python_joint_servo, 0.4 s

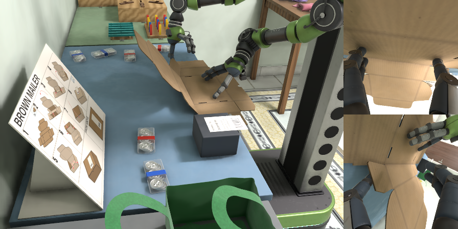R joints 9 6 73 23 -71 -134, 487 -136 876, -16 80 -57, -52 43 74, 96, tips 0 -57 145, 12 56 146, -12 56 146. L joints -61 -4 69 -52 -92 3, 396 20 819, 73 -1 -68, -3 100 -5, 126, tips 0 75 145, 12 -74 147, -12 -74 147. Torso joints 784. Base. Camera 722 1138 1416, -13 -83 -54, -99 14 2
right.servo_j([0.158, 0.107, 1.273, 0.403, -1.233, -2.334])
right.gripper.move(0.096)
right.move_thumb(0.000, -0.057, 0.145)
right.move_index(0.012, 0.056, 0.146)
right.move_middle(-0.012, 0.056, 0.146)
left.servo_j([-1.061, -0.066, 1.206, -0.900, -1.600, 0.057])
left.gripper.move(0.126)
left.move_thumb(0.000, 0.075, 0.145)
left.move_index(0.012, -0.074, 0.147)
left.move_middle(-0.012, -0.074, 0.147)
torso.move(0.784)
base.move(0.000, 0.000, 0.000)

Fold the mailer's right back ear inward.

right.servo_j([0.057, -0.021, 1.505, 0.377, -1.298, -2.200])
right.gripper.move(0.095)
right.move_thumb(0.000, -0.056, 0.146)
right.move_index(0.012, 0.056, 0.147)
right.move_middle(-0.012, 0.056, 0.147)
left.servo_j([-1.052, -0.063, 1.189, -0.897, -1.579, 0.059])
left.gripper.move(0.117)
left.move_thumb(0.000, 0.067, 0.149)
left.move_index(0.012, -0.062, 0.152)
